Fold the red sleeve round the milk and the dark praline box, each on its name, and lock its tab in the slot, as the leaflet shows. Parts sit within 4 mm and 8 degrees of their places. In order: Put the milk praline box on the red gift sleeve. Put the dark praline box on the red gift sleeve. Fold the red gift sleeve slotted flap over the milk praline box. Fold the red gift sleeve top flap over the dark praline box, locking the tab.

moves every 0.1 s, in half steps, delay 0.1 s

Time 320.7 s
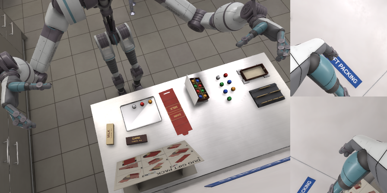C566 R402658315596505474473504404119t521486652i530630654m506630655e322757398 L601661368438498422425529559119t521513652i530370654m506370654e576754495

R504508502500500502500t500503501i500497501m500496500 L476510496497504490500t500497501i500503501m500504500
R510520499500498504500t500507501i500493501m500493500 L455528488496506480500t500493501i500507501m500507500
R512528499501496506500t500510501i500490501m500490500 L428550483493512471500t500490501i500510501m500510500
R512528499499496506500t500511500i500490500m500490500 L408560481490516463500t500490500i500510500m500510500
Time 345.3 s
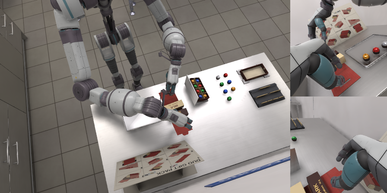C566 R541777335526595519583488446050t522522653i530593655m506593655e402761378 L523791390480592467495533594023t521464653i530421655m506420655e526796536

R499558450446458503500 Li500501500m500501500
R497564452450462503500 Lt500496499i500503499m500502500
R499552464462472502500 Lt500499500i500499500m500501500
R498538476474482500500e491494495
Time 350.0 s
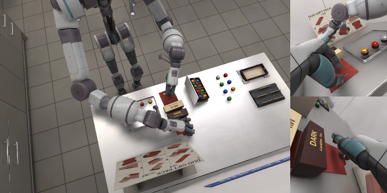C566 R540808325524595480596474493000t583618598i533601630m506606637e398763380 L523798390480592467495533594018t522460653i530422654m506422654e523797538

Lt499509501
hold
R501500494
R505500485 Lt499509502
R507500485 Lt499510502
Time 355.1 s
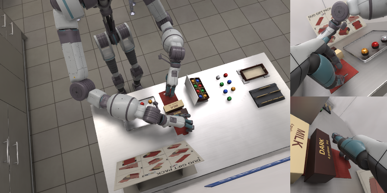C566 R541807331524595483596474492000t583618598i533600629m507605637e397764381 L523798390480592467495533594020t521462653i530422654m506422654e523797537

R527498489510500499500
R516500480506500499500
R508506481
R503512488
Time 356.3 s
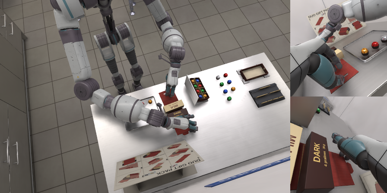C566 R545808331525596489596474490000t583618598i533600629m506605637e403763381 L523798390480592467495533594020t521462653i530422654m506422654e523797537

hold
R505502491m501499500
R508500483498498500500
R507498473494498501500
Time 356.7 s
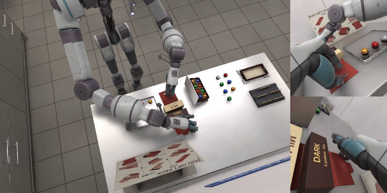C566 R546809331525596490596474490000t583618598i533600629m507605637e403763381 L523798390480592467495533594020t521462653i530422654m506422654e523797537

R499500468490500501500
R483502467486500501500
R471504473486500501500
R475506486492500501500 Lt497514502
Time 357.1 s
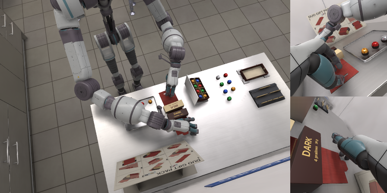C566 R545808325525596484596474492000t583618598i533600629m507605638e404762379 L523798390480592467495533594020t522462653i530422654m506422654e523797537

R484510498
R492508503
R497506506 Lt498514503
R499504510
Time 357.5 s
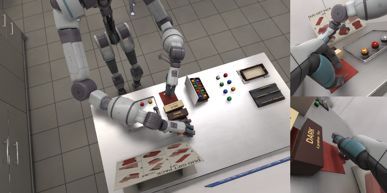C566 R541809323525595480596474493000t583618598i533600629m507605638e399762379 L523798390480592467495533594019t521462653i530422654m506422654e523797537

R497504508
R499504506
Rm500499500
hold
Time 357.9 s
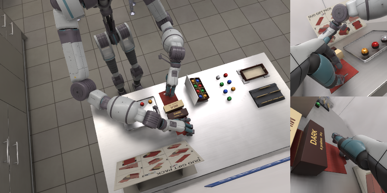C566 R540809325525595481596474493000t583618598i533600629m507606638e398763380 L523798390480592467495533594019t522461653i530422654m506422654e523797537

hold
R504504504488500503500i500501501m501498499 Lt497515502
R507502505476500504500
R505502508472498505500m501498499
R503500508474498504500
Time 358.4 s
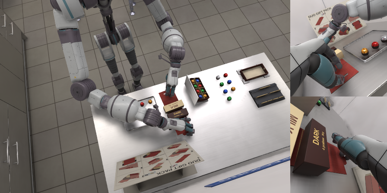C566 R540808325523593473596474494000t583618598i533600629m506606637e398764381 L523798390480592467495533594019t521461653i530422654m506422654e523797537

R503500508480498504500m501498500
R503498508488498503500e492502501
R501496510500498500500m502497500e493494495
R499496510510498499500e493492493
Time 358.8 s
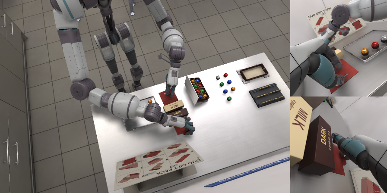C566 R540807325522589460597476498000t583618598i533601630m506606637e396766382 L523798390480592467495533594019t521461653i530422654m506422654e523797537

R499498510514498501500 Lt497515501
R497502510518498500500
R497504510518498498500i500499499
R497508510516498498500m501499500
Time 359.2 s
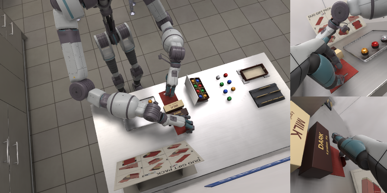C566 R540806327523592469597475496000t583618598i533601630m507604637e395765381 L523798390480592467495533594019t521462652i530422654m506422654e523797538

R497512508514498499500
R499514506514500501500
R500514504510500501500 Lt498515503
R504508502m499500500
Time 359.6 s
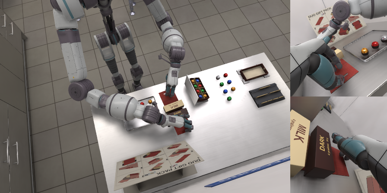C566 R539807330524595479596474494000t583618598i533600629m508604637e395764380 L523798390480592467495533594020t521462652i530422654m506422654e523797538

R515502505504500500500 Lt498514503
R529498509508500499500m499501501
R537498509512500499500m500502501
R534498503512500499500
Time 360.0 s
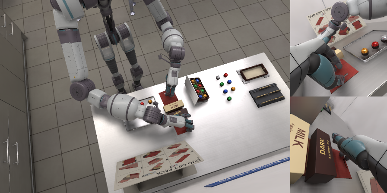C566 R541807331525595483596474493000t583618598i533600629m507604637e398764381 L523798390480592467495533594020t521462653i530422654m506422654e523797537

R527500489510500499500
R516502478508500499500
R508508481
R501512488
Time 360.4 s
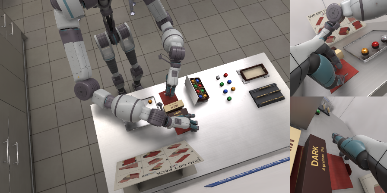C566 R547807330525596490596474491000t583618598i533600629m507605638e404762380 L523798390480592467495533594020t522462653i530422654m506422654e523797537

R498512496
R498508502
R499506506 Lt497513503
R497506508
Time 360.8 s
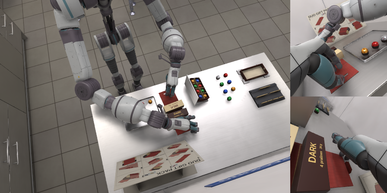C566 R547808330525596490596474491000t583618598i533600629m507605638e405762380 L523798390480592467495533594020t522462653i530422654m506422654e523797537

R497506508
R497504508 Lt497514502
Rm500499500
hold
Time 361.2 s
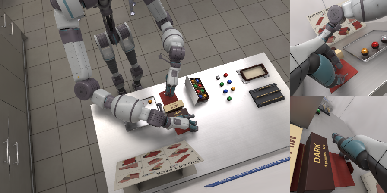C566 R546809331526596490596473490000t583618598i533600629m507607638e403763381 L523797390480592467495533594019t522461654i530422654m506422654e523797537

hold
R502500504m500497499
R502496504 Lt497515501
R502492504m501496499
R500488504
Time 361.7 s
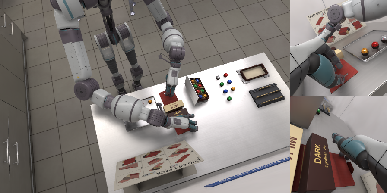C566 R546808332525596490596474490000t583618598i533600629m506607638e403763381 L523798390480592467495533594019t522461653i530422654m506422654e523797537

R501482506m502496499
R499476510m502495499
R498472516
R494472523m502494498
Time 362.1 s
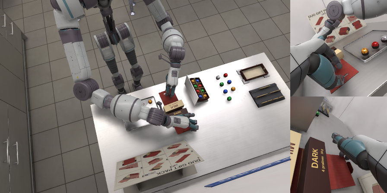C566 R546804332525596490596474490000t583618598i533600629m506607638e402762380 L523798390480592467495533594020t522462653i530422654m506422654e523797537

R491476529 Lt497513502
R491482529
R497500510
R505514487500498502500m501495500 Lt497513503
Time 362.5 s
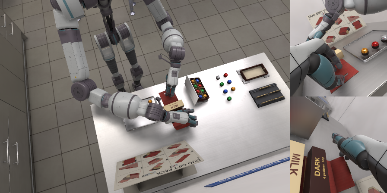C566 R544798337526596490596473490000t583618598i533600629m507606636e399763380 L523798390480592467495533594020t522462652i530422654m506422654e523797537

R507510473494498503500m501495500 Lt497513503
R499498468486498503500
R469484469475492506500m500499500
R437478472469486509500m499503501e437474474 L498518498
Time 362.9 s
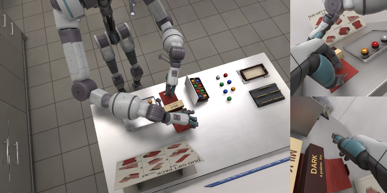C566 R545798333525596486596474492000t583618598i533600629m508601636e400762379 L523798390480592467495533594019t522461653i530422654m506422654e523797538

R417488474473480511500m499504501 L494504501
R413504476479478512500 L488492503498498500500
R426522481485480511500 L487492511t498512502
R447532491491486509500 L488500519t499506501
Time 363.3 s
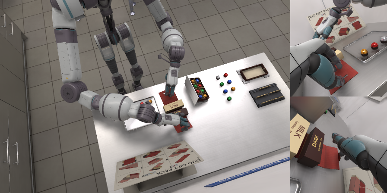C566 R529796326521593469598481509000t583618598i533600629m507604637e385756374 L522797390480592467495533594026t519468655i530422654m506422654e523797538

R472536499496492504500 L490512519500500502500t501500500
R488534503 L489518509t502491499
R496532502 L494518499t503492499
R496530500 L499514490t503492498
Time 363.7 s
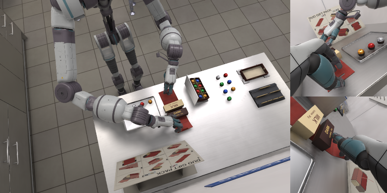C566 R522801325521592466597485517000t583618598i533600629m507605637e379756374 L519797393480592466494534594027t518469655i530422654m506422654e521797541

R498524498t501499502 L503510486t503495498
Rt502497503 L503508488t502497499
Rt504495504 L503506490
Rt505494505 L503506494t500496499
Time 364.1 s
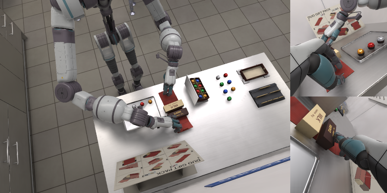C566 R521803325522592468597483517000t579622595i533600629m507605637e379757375 L519798392480592467494533594021t522464653i530422654m506422654e521798540

Rt507493506
Rt507493506 Lt499495499
R500514498t508492506
R500520498 L499500494500498500500
R500522498t508491506 L497496494500496500500t498495499
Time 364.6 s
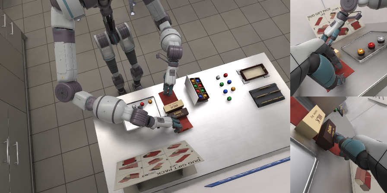C566 R521803325522592469597482516000t580621597i533600629m507605637e379757375 L519798392480592467494533594021t523463653i530422654m506422654e521798539

R500522498t509490506 L499488494
R500522498493500507500t510489507 L502482496
L505474491
L507468487
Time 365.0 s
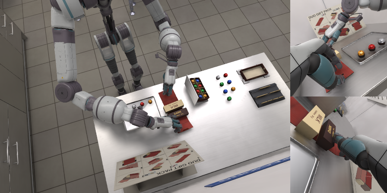C566 R521804326523593470597482516000t580620596i533600629m507605637e379757375 L519796392480592467493533594021t522463653i530422654m506422654e520798538

L510462479t498495499
R498520496t510490508 L511460473t498494499
L517460464e513500450
Rt512488508 L517470464t498491498e512500455
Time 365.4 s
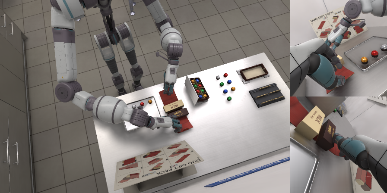C566 R521804326523593470597481516000t580620597i533600629m507605637e379757375 L520788389480592467492532594023t522466654i530422654m506422654e523798532

Rt510488508 L507494485
R498524498 L497520514498500498500t498492498
Rt511488508 L500534544488498499500t498494499
Rt513486507 L506538558480496500500
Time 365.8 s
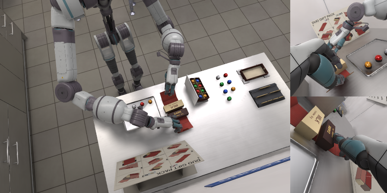C566 R521803326523593471597481516000t580620598i533600629m507605637e379757375 L521785387481592467493532594018t522461653i530422654m506422654e524798530

Rt513486508 L505538548476496500500t499501500
L501538528476496500500t501505501
Rt514486508 L501536510482496500500t501505501
Rt515486507 L502530502488496499500t501504501
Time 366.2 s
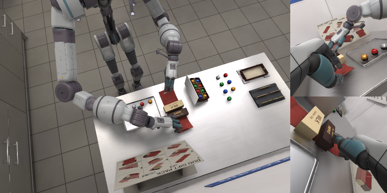C566 R522803326523593471597481516000t581619598i533600629m507605637e379757375 L521793396482586452490547588016t520458652i530422654m506422654e515797550

Rt515485507 L502516496
Rt515485507
L502502498
hold
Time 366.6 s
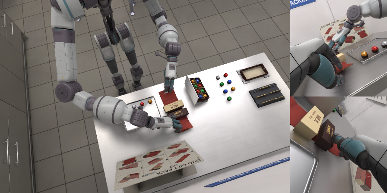C566 R522803325523593471597481515000t582618597i533600629m507605637e379757375 L521796396483583447489551585020t521462653i530422654m506422654e512797554

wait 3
L502500496
hold
Rt513486508
hold
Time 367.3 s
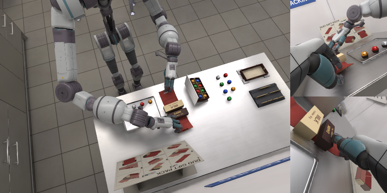C566 R522803325523593471597481515000t583618597i533600629m507605637e379757375 L521796396483583447489551585020t521462653i530422654m506422654e512797554

hold
R496522498 L508504481
R496520498t513487508 L516506462e510508463
Rt512487508 L520504454e515508450
L518502456504502500500e517508450
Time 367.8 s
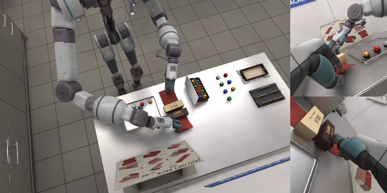C566 R522803326522593470597481515000t582618598i533600629m507605637e379757375 L523797393483583447489551585020t521462653i530422654m506422654e514797550

R496522498t512487507 L514502462508502501500
L511500467512502501500
L509498469516504500500
Rt511488507 L509496471518504500500
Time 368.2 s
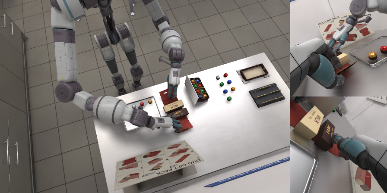C566 R522803325522593470597481515000t582618598i533600629m507605637e379757375 L526797385482586452490547588020t521462653i530422654m506422654e518799540

Rt511489507 L510492475520504500500
Rt510489507 L506488479518504498500
Rt509490507 L507486485512502499500
L507484489
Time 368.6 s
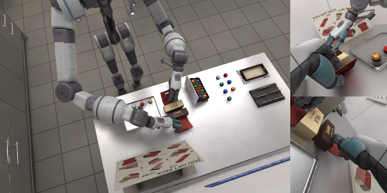C566 R522803325522593470597482515000t582618598i533600629m507605637e379757375 L527796381481591464493535593020t521463653i530422654m506422654e525798529

Rt509490507 L507478487t500499499
Rt509490507 L508470481
Rt509490507 L511472473t500498499
L513478467
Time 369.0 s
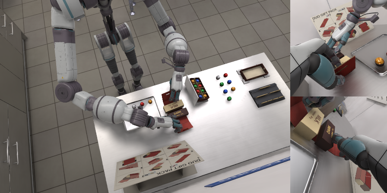C566 R522803326522593470597482515000t581618598i533600629m507605637e379757375 L528791378481592466493533594022t522464653i530422654m506422654e528797524

L513484467
Rt509490506 L511488469t500497500
L510494475
Rt508491506 L508496481
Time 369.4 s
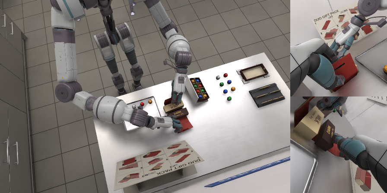C566 R522803325522593470597482516000t581619598i533600629m507605637e379757375 L531787372481592466493533594021t522463653i530422654m506422654e531795516

Rt506492507 L499498506e492504505
Rt505493507 L489498527
L488498525
Lt499499499
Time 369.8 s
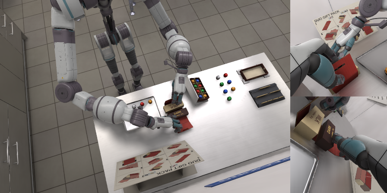C566 R521803326523593470597482516000t581619597i533600629m507605637e379757375 L530786373481592466493533594019t522461653i530422654m506422654e530796516

hold
Lt499500500
hold
Rt507492507
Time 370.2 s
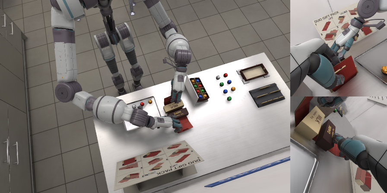C566 R521803326523593470597482516000t580619598i533600629m507605637e379757375 L530785374481592466493533594019t521461653i530422654m506422654e530796517

L502504498
Rt508491507 L502506498
hold
hold
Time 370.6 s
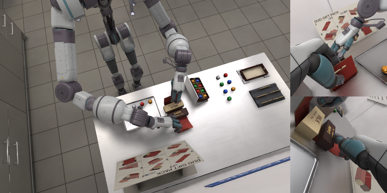C566 R521803326523593470597482516000t580620598i533600629m507605637e379757375 L530785374481592466493533594019t521462653i530422654m506422654e530796517

Rt509490506 L502502498t500501500
Rt510489506
Rt511489506 L499494506i500503500m500503500
L492480521i500504500m500505500
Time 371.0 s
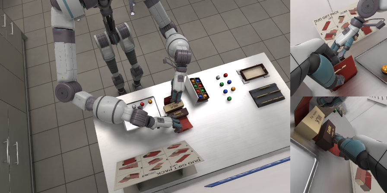C566 R521803326523593470597482516000t581619597i533600629m507605637e379757375 L530785374481592466493533594020t521463653i530422654m506422654e530796518

Rt509490507 L487468533i500504500m500505500
L486462540i500504500m500505500
L484460542500500498500i500504500m500505500
Rt508491507 L484464544501500492500i500505500m500505500
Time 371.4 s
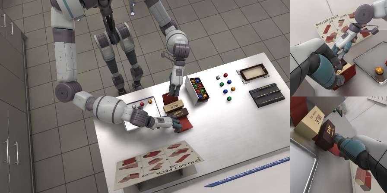C566 R521803326522593470597482516000t581619598i533600629m507605637e379757375 L527778382481592466493534594015t521463653i530427654m506428655e531795521

L484476546501500486500i500505500m500505500
Rt507491507 L488490543502502480500i500505500m500505500
Rt508491507 L493498531500502482500t500499500m500501500
L497500512501500492500t501495499i500502499m500501499
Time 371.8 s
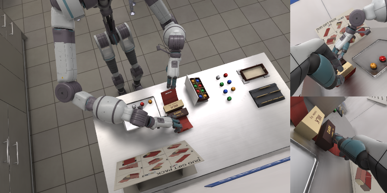C566 R521803326523593470597482516000t580619598i533600629m507605637e379757375 L524774391492594466497534594008t521463653i530433655m506434655e532794528

Rt508491507 Lt500498500i500501500m500501500
Lt500496500i500501500
Rt509490506 Lt500496500
Lt500495500m500501500
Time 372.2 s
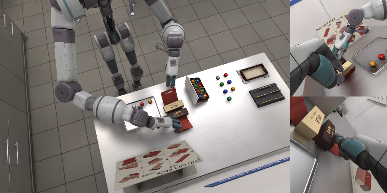C566 R521803326523593470597481516000t580619598i533600629m507605637e379757375 L524774392494594466497534594003t521459653i530435654m506435655e532794530

L502506498t500495500e492504501
Rt508491507 L501522494t500496500
L501540490t500496500
Rt507492507 L503540488t500496500
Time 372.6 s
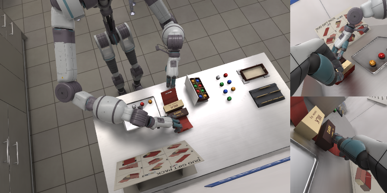C566 R521803326522593470597482516000t581619597i533600629m507605637e379757375 L524776392494594466497534594000t522453653i530435654m506436655e531795530

Rt507491507 L505528489t500496500
Rt508491507 L507508485502500500500t500498499i500502499m500501499
L510496479504500500500t500495498i500505499m500502499
L513490467510500499500t500498499i500503499m500501499
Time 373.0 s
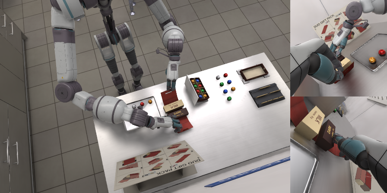C566 R521803326523593470597482516000t580619598i533600629m507605637e379757375 L525780389494594467497533594000t522451653i530435654m506436654e530795530

Rt509490506 L516490456514500501500
L519494450516500500500m500501500
L519502448518502500500t501494498i500504498m500502500
Rt508491507 L519510448518502500500t501491497i500506498m500503499
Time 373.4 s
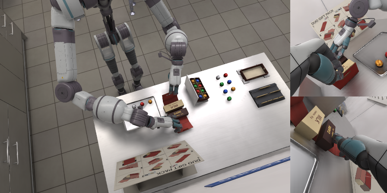C566 R521803326522593470597482516000t581619597i533600629m507605637e379757375 L528778381494597476498523597000t522451653i530436654m506438654e536793517

Rt507492507 L519516450516500500500
L518524452516500500500t501495499i500504499m500501500
L514526460514502501500t500499500i499502500m500499501
Rt508491507 L505506487504500500500i500502500m500498501e497500486
